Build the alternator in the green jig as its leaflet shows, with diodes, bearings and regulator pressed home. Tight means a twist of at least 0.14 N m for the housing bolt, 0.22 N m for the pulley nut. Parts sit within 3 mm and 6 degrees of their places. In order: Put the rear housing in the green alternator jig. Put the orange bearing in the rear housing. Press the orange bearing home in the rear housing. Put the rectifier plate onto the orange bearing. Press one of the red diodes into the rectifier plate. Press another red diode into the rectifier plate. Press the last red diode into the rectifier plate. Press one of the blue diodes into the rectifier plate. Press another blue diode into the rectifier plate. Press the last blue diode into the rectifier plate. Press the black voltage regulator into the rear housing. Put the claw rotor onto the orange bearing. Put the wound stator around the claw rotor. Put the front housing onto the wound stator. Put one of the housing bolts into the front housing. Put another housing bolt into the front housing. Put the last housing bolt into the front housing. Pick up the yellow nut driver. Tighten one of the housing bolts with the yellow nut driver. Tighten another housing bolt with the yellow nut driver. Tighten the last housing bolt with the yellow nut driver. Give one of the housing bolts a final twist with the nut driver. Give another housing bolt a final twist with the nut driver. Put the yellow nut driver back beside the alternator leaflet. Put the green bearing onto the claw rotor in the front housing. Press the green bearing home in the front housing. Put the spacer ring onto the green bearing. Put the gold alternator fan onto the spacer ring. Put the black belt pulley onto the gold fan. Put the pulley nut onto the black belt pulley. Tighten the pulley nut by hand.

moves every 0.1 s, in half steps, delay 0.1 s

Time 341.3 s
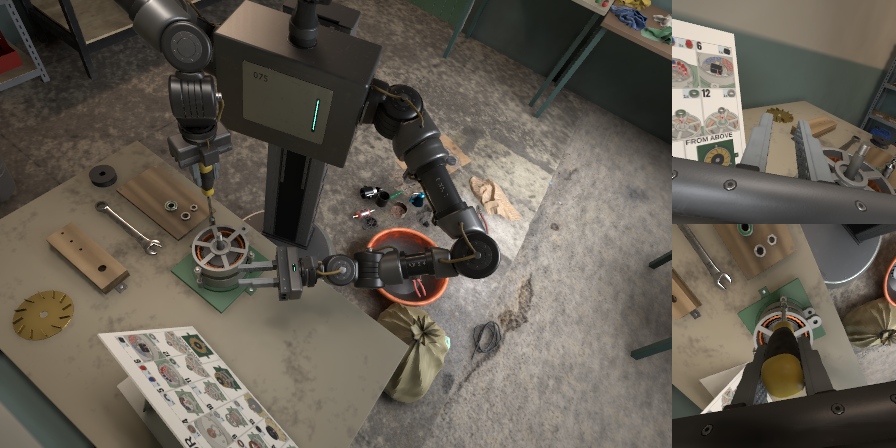C554 R462675394501600499579500561029e411575424 L484697348401500485485500599024e611672359

hold
R498496501
R498490501
R498488501
R501488502501492502500
R502492499500450500500
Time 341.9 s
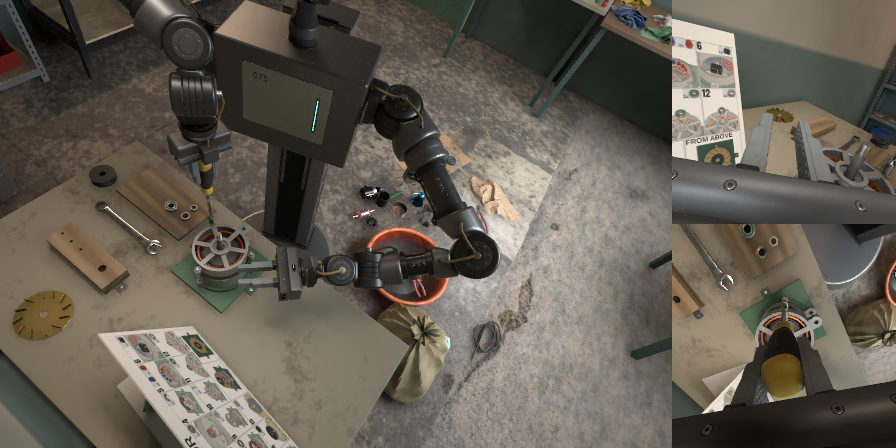C554 R461673394500600499579500561029e412573425 L484697348401500485485500599024e611672359

R500496500500406500500
R500500500500382500500e501498504
R498500501500376500500
R500498500500378500500e504496505
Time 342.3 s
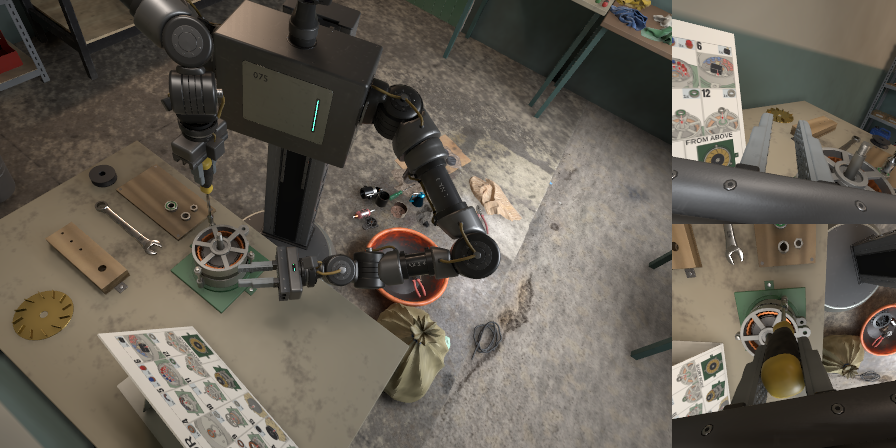C554 R461673394500600500524500597029e412573426 L484697348401500485485500599024e611672359

R501498502500378500500
R500500500500378500500e507494502
R500500500500376500500
R500498500500378500500e507494502
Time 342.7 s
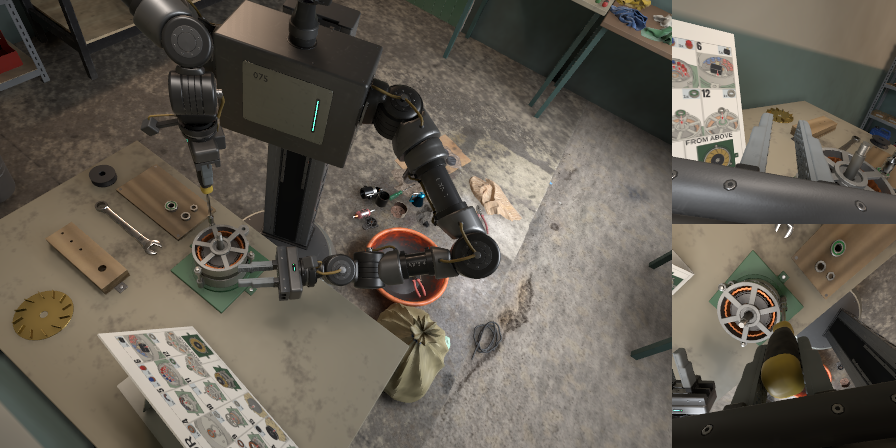C554 R461673394500600501441500581029e413573426 L484696348401500485485500599024e611672359

R498500501500378500500
R498500501500378500500e506496505
R500500500500376500500
R500498500500374500500e509494506
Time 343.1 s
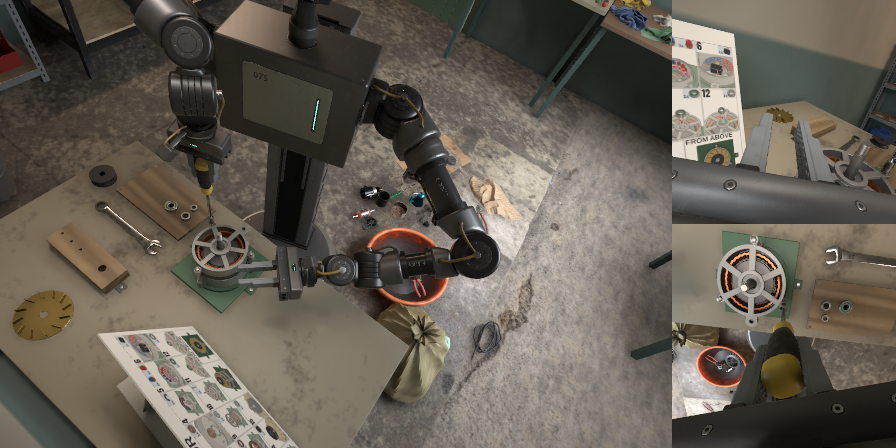C554 R461673394500600501400500506029e414572427 L484697348401500485485500599024e611672359

R500498500500376500500
R500498500500376500500e506494505
R500500500500376500500
R500500500500378500500e506494505
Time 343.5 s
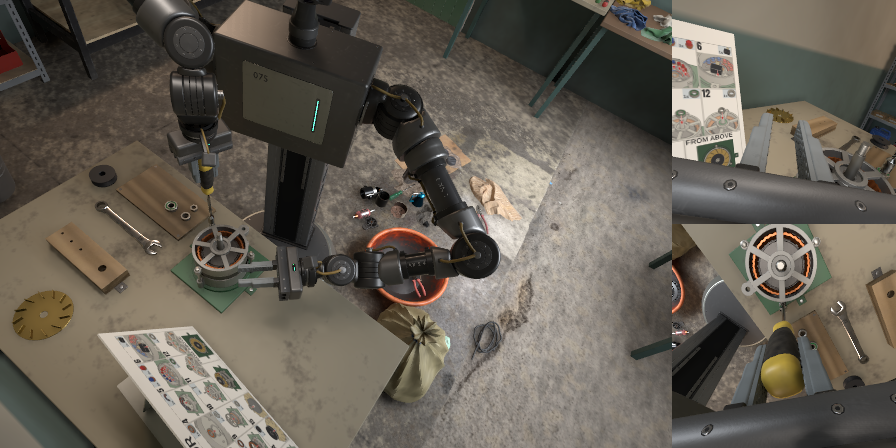C554 R461673394499600501433500426029e415571427 L484697348401500485485500599024e611672359

R500500500502378499500
R500498500500376500500e506494505
R500498500500374500500
R500498500500376500500e506494505
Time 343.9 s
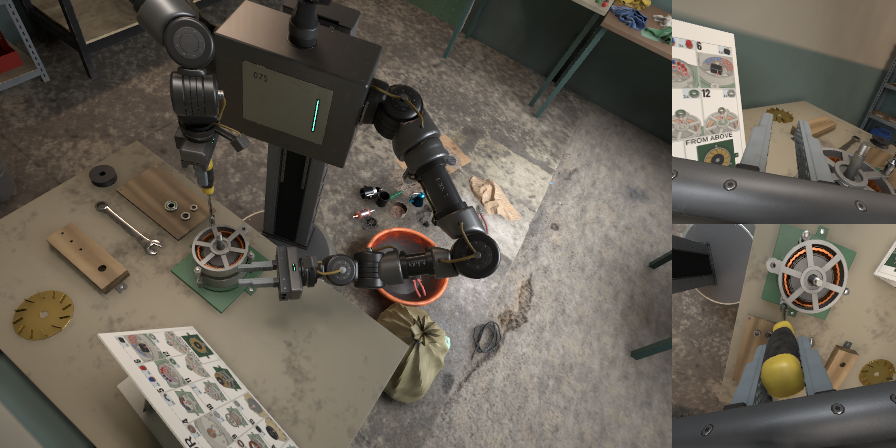C554 R461673394499600500515500401029e416570428 L484697348401500485485500599024e611672359

R501500502500378500500
R500500500500378500500e504496505
R500500500500384500500
R500500500501426502500
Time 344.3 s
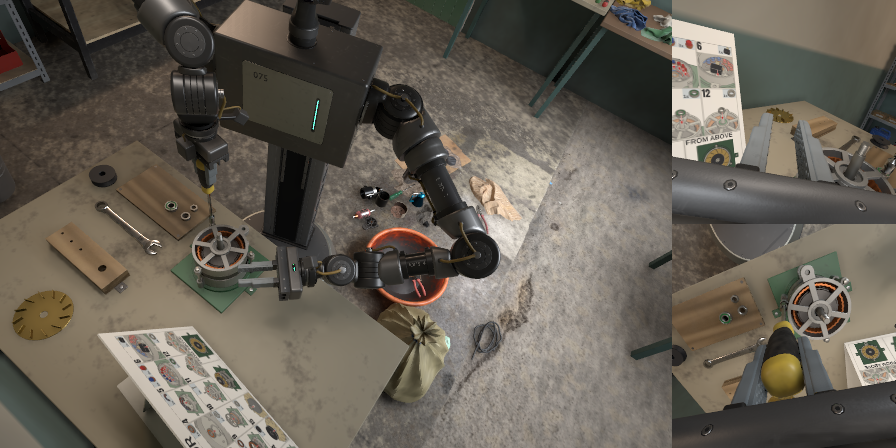C554 R461673394499600499586500449029e417569429 L484697348401500485485500599024e611672359

R501502502501472502500
R500504500
R500506500
R498508501500500500500
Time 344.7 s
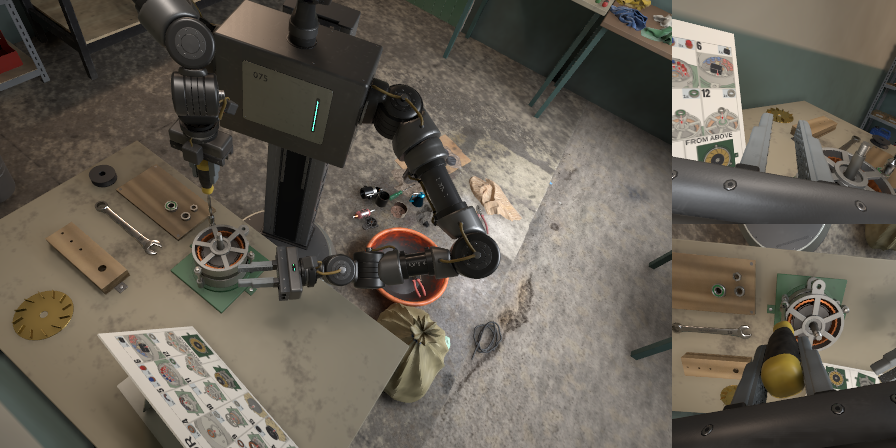C554 R461673394499600500595501469029e417570428 L484697348401500485485500599024e611672359

R498508501
hold
hold
R500504500499532498500
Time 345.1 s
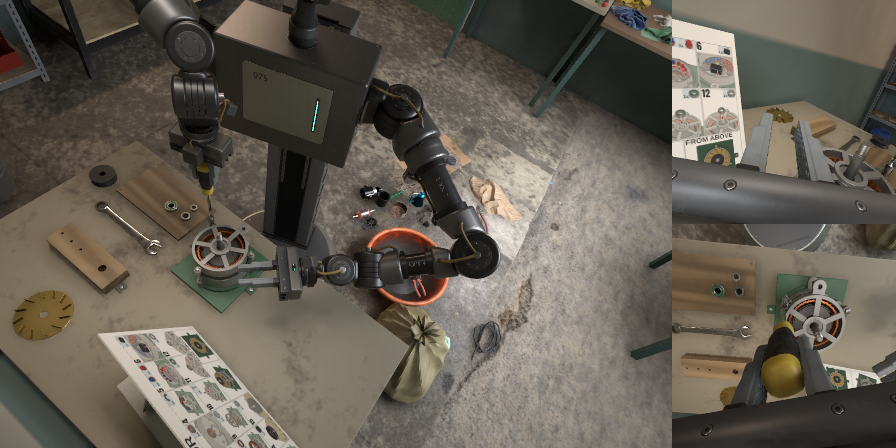C554 R461674394499600500595501469029e417570427 L484696348401500485485500599024e611672359

R498504501499564498500e498502501
R498504501499578498500
R498504501500580500500
R499504498500582500500e501502494
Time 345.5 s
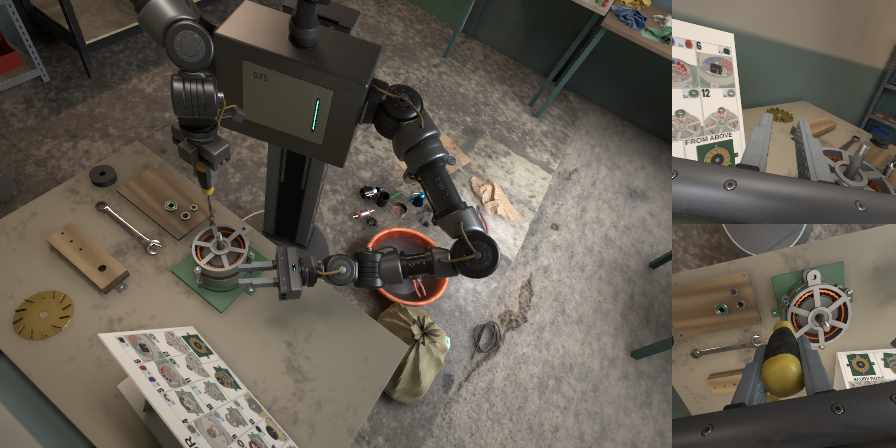C554 R461674394499600500574500433029e417571427 L484697348401500485485500599024e611672359

R499504498500582500500
R499504498498582501500
R499504498498580501500e500502497
R497504500498582501500
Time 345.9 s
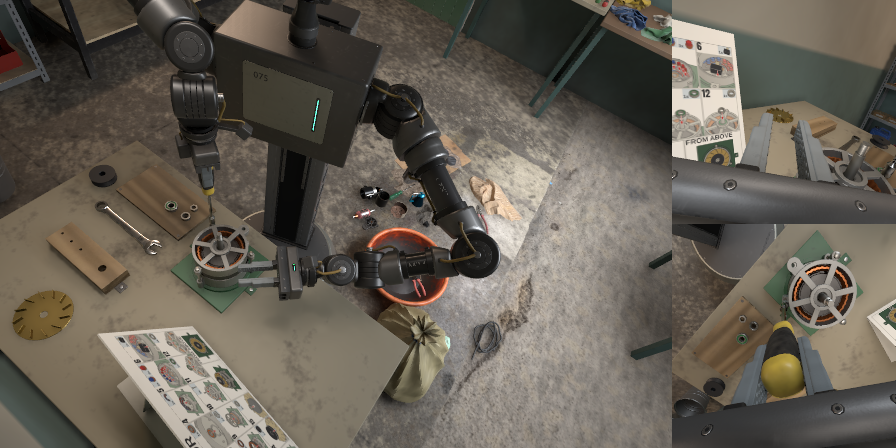C554 R461675394499600501525501403029e416571427 L484696348401500485485500599024e611672359

R497504500498582501500
R497504500498582501500e503502498
R499504498500576503500
R499504498500550503500
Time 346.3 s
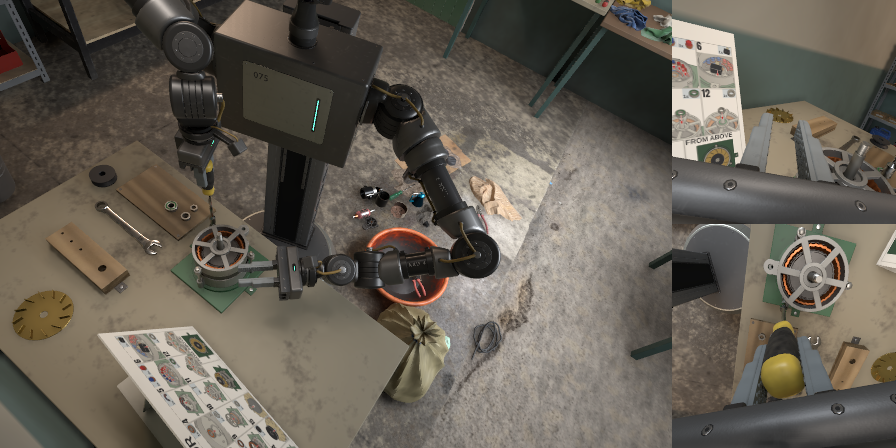C554 R461675394500600501469501405029e415571426 L484696348401500485485500599024e611672359

hold
hold
hold
R497504500498520501500
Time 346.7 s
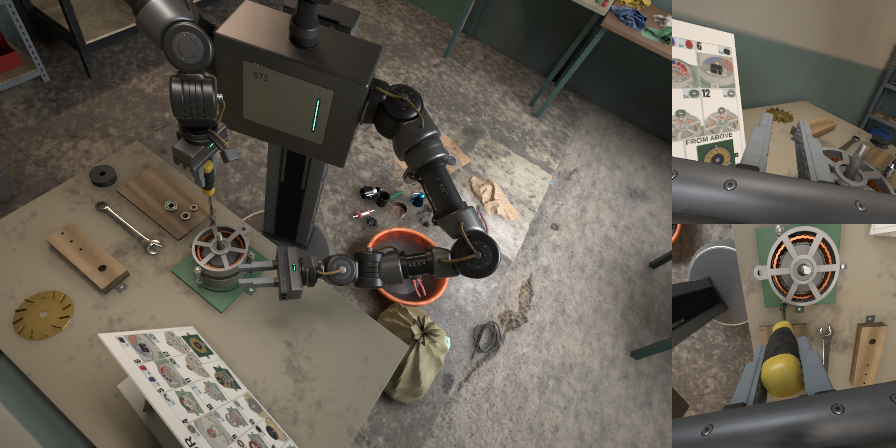C554 R461675394500600501455501411029e415572426 L484696348401500485485500599024e611672359

R497504500498540501500
R497504500500556503500e504500499
R496504498500564503500
R497504500500568503500
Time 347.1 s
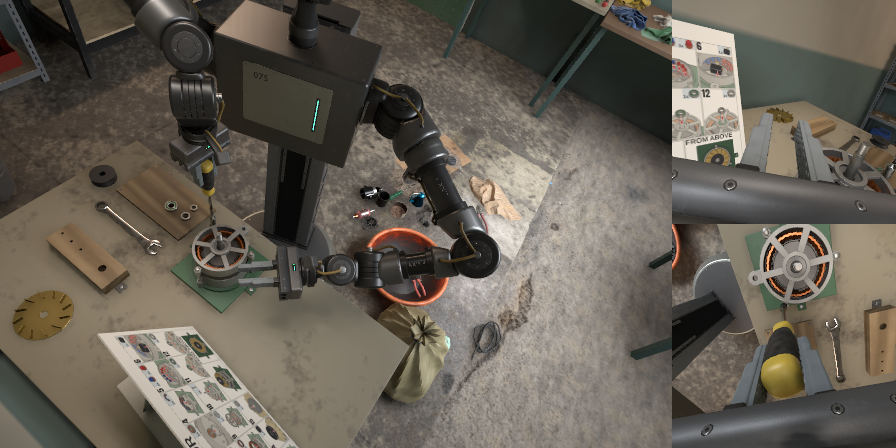C554 R461675394501600502431501428029e415572426 L484697348401500485485500599024e611672359

R497504500500564503500
R498502501500542503500e506498498
hold
hold
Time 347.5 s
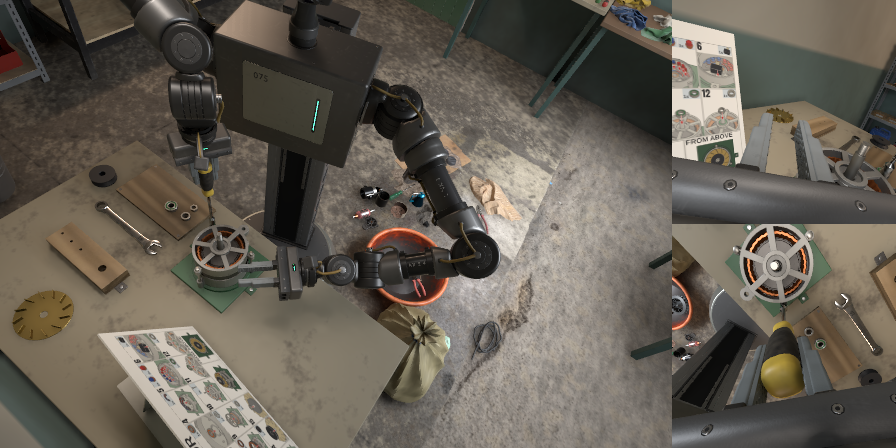C554 R461675394500600501410501457029e414572426 L484696348401500485485500599024e611672359

hold
hold
R497502500501522502500
R497502500500544503500
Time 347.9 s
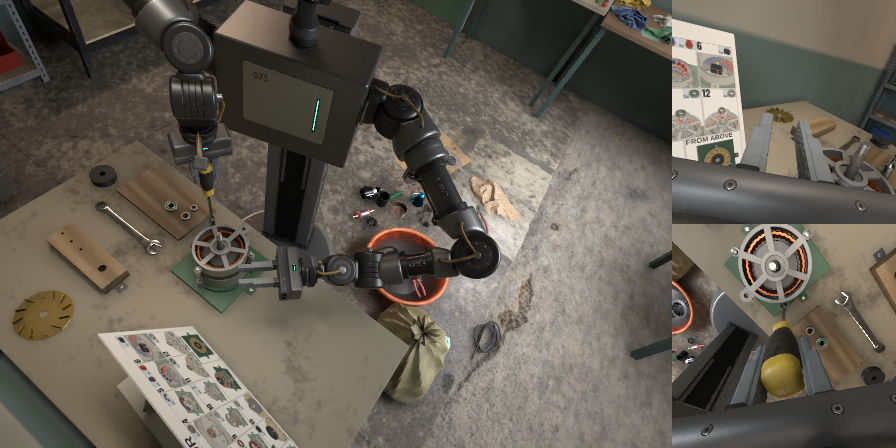C554 R461675394500600501408501462029e414572426 L484697348401500485485500599024e611672359

R497502500500560503500e503500500
R497502500500568503500
R497502500500574503500e504498499
R497502500500570503500
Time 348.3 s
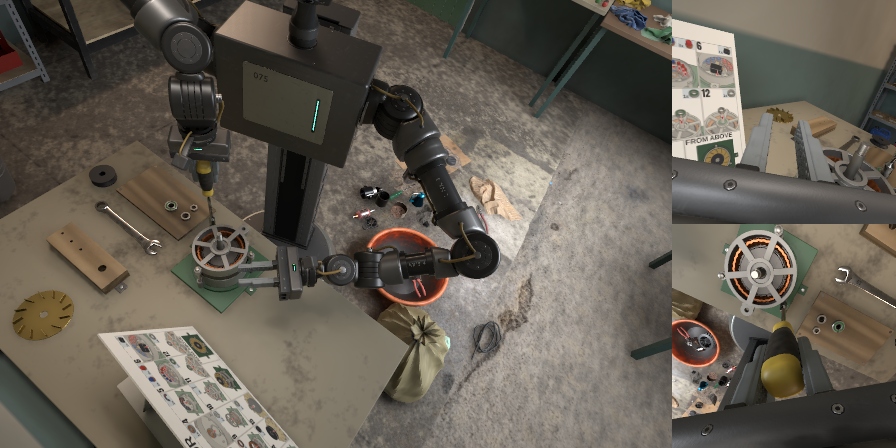C554 R461675394501600501400501507029e414573426 L484696348401500485485500599024e611672359

R497502500500546503500
R497502500500518503500
hold
hold
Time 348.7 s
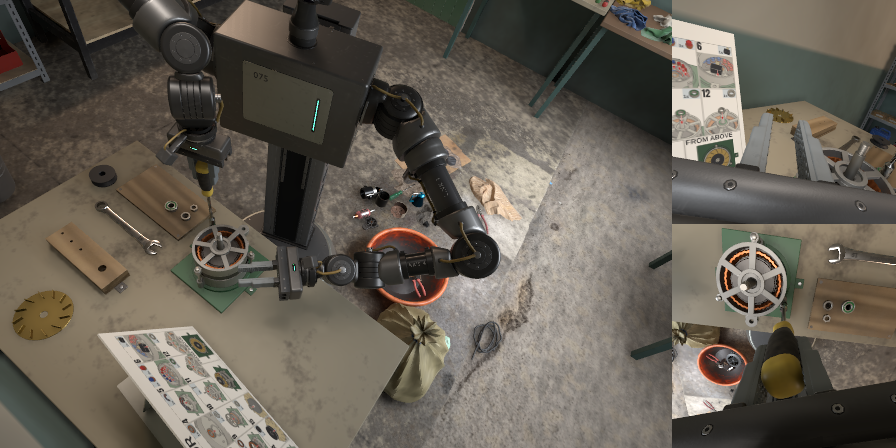C554 R461675394501600501404501528029e413573425 L484697348401500485485500599024e611672359

R497502500500524503500
R497502500500548503500e507498500
R497502500500566503500
R498502501500574503500
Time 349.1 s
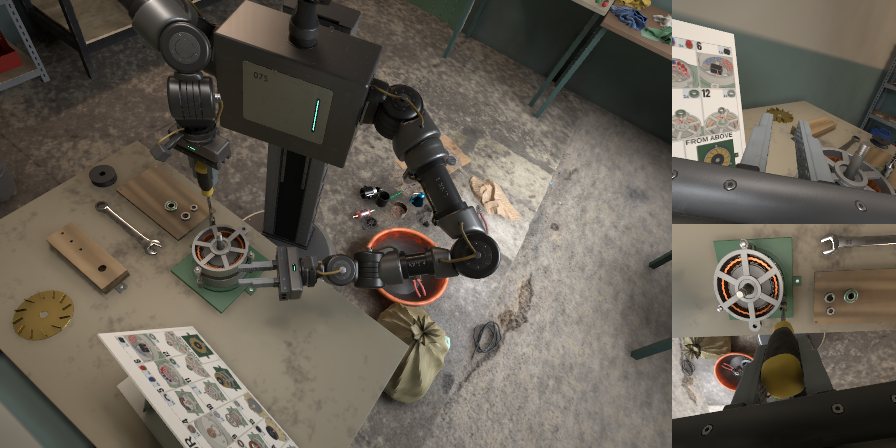C554 R461675394502600501416501554029e413573425 L484696348401500485485500599024e611672359

R498502501500578503500e506498498
R497502500500574503500
R497502500500550503500
hold
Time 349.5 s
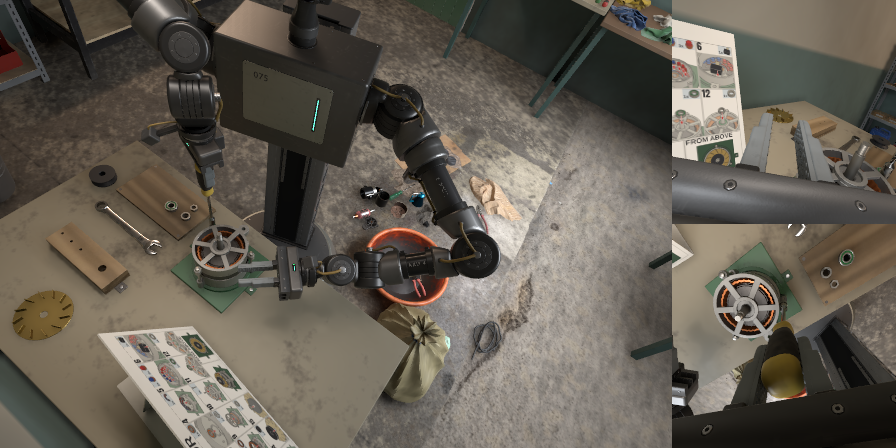C554 R461675394502600500450501587029e412573425 L484696348401500485485500599024e611672359

hold
hold
R497502500501522504500
R497502500501548504500
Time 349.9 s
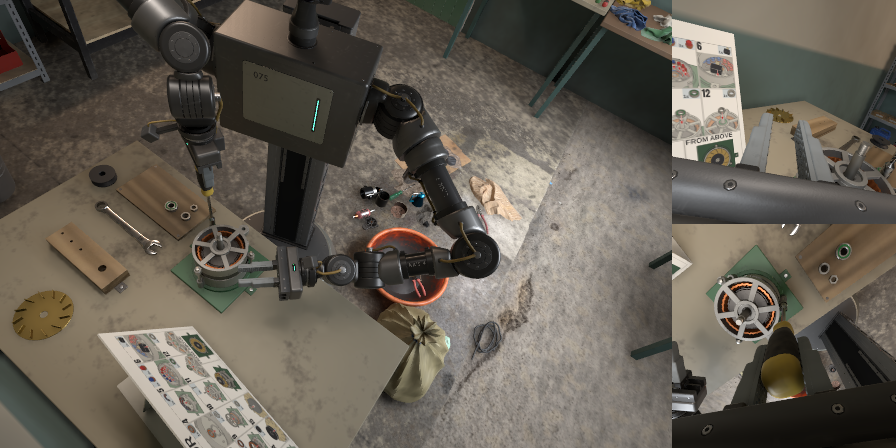C554 R461675394502600500461500592029e412573425 L484697348401500485485500599024e611672359

R497502500500566503500e507498500
R496502501500574503500
R496502501500580503500
R497502500501574504500e509498498
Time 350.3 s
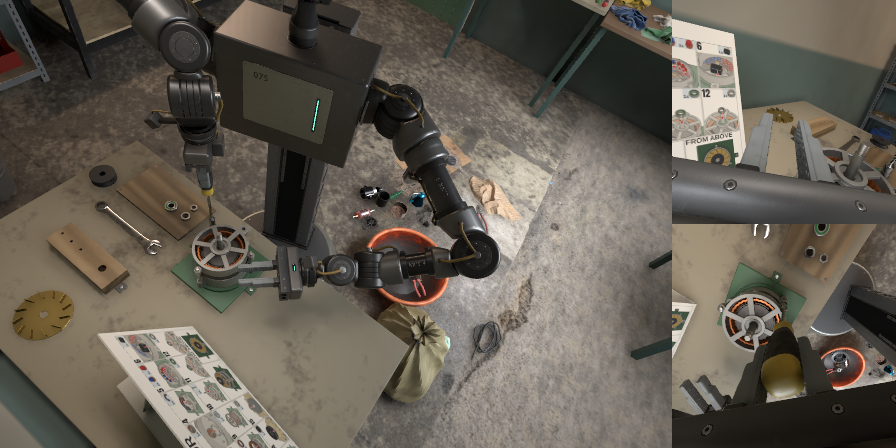C554 R461675394502600500506500600029e411574425 L484696348401500485485500599024e611672359

R497502500501548504500
hold
R497502502500504503500
hold
